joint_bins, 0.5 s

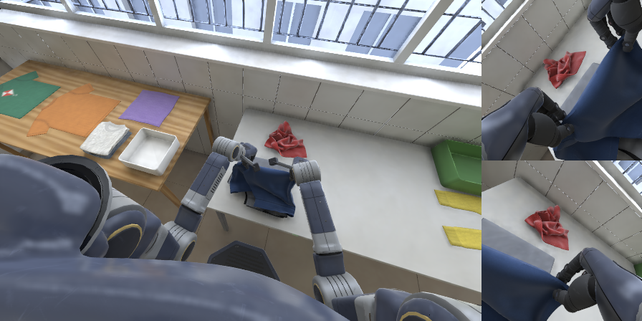R joints -3 9 -21 91 -15 -70 33, 477 -90 949, -6 0 -100, 99 -12 -6, 4, tips 13 32 124, 22 51 126, 7 52 127, -14 50 122, -27 49 109. L joints -12 7 2 92 7 -67 -13, 475 103 950, -5 2 -100, -93 37 6, 1, tips 22 -36 125, 21 -55 127, 2 -49 126, -13 -47 121, -27 -49 109. Torso joints 774. Base. Head 17 59. Camera 98 20 1619, 49 15 -86, 29 -96 0

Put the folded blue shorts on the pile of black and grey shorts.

126 160 132 74 146 140 127 0 128 128 128 128 128 128 128 128 128 128 128 128 128 128 128 131 161 129 72 127 137 122 0 128 128 128 128 128 128 128 128 128 128 128 128 128 128 128 128 128 128 128 128 128
